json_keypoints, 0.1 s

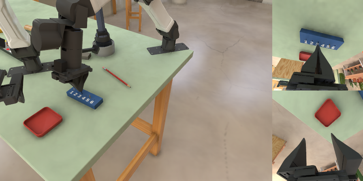R 397 -297 128, 7 2 -100, -4 100 1, 75. L 294 -125 45, 20 -23 -95, 72 69 -2, 0. Camera 792 -89 451, -71 22 -67, 29 96 1
{"right": {"points": [389.4, -298.7, 247.8, 399.4, -344.1, 127.4, 395.4, -249.2, 128.7]}, "left": {"points": [270.8, -96.9, 159.1, 301.7, -117.6, 44.6, 287.1, -131.6, 45.0]}}

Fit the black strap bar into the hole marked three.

{"right": {"points": [389.4, -298.7, 247.7, 399.3, -344.1, 127.3, 395.3, -249.2, 128.6]}, "left": {"points": [270.7, -96.6, 155.4, 301.5, -117.4, 40.9, 287.0, -131.2, 41.2]}}
